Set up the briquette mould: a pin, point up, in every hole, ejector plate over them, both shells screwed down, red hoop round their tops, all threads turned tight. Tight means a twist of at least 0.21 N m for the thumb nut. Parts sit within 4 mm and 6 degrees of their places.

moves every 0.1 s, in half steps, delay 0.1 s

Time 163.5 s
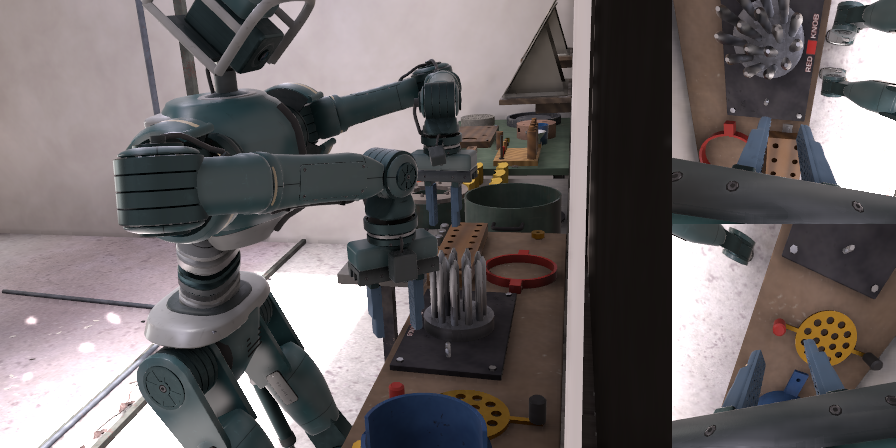C517 R512605454499600500598500518044e455537408 L544591538500600499410500544030e547540616

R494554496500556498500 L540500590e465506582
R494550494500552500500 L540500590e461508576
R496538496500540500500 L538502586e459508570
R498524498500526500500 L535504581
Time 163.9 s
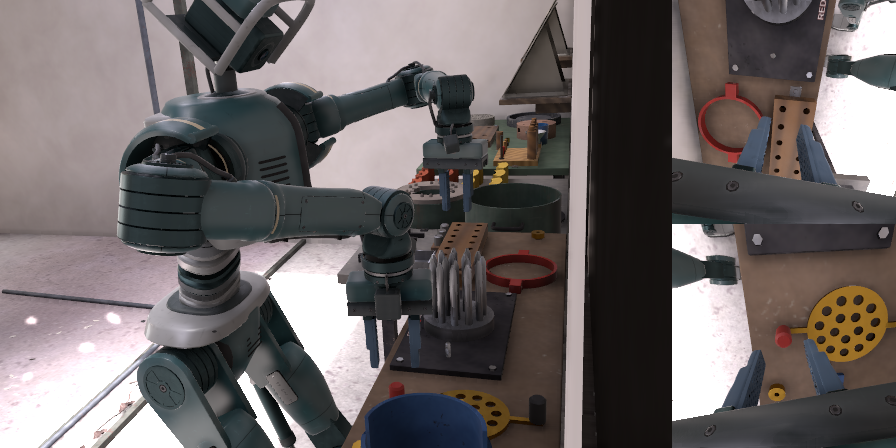C517 R511616453500600500598500481044e455540407 L551591556500600499410500544030e541541630

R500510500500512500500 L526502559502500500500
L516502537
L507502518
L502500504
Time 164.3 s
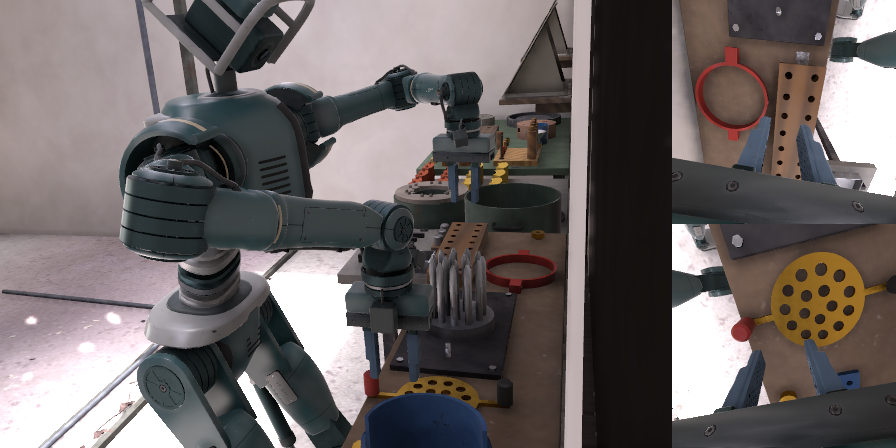C517 R510619453500600500595500469044e456541407 L557591570499600500410500544030e534543641

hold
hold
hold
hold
